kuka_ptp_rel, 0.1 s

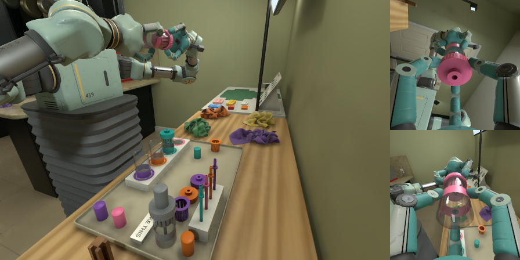R joints 79 52 -55 122 -51 37 -98, 399 -29 473, 0 100 0, 80 0 -60, 44, tips 0 -30 146, 26 14 146, -26 16 146. L joints 71 50 -41 121 -60 48 6, 400 51 475, 0 -100 0, 74 -1 67, 53, tips 0 34 145, 30 -18 146, -30 -17 146. Torso joints 403. Base. Camera 739 -537 431, -35 85 -39, 93 37 -2

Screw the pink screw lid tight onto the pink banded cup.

R: PTP_REL {A1 1.80, A2 0.48, A3 -2.52, A4 -0.06, A5 2.76, A6 -0.98, A7 8.51}
R: GRIP(29.3)
R: SET_index({index_x -1.3, index_y -0.7, index_z -1.1})
L: PTP_REL {A1 -0.88, A2 -0.65, A3 1.42, A4 0.08, A5 -1.52, A6 1.10, A7 -8.10}
L: GRIP(38.4)
